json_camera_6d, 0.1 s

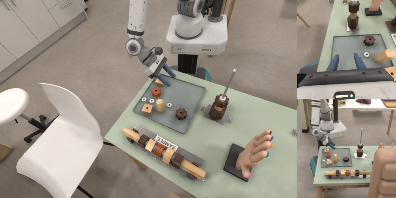R 104 -91 742, 72 61 31, -46 77 -45, 48. Camera 656, -14 -56 -82
{"arm": {"position": [0.104, -0.091, 0.742], "rotation": [0.517, -0.184, -0.836, -0.456, 0.767, -0.451], "gripper": 0.048}}

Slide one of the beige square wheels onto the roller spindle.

{"arm": {"position": [0.070, -0.108, 0.781], "rotation": [0.515, -0.172, -0.840, -0.467, 0.765, -0.443], "gripper": 0.048}}
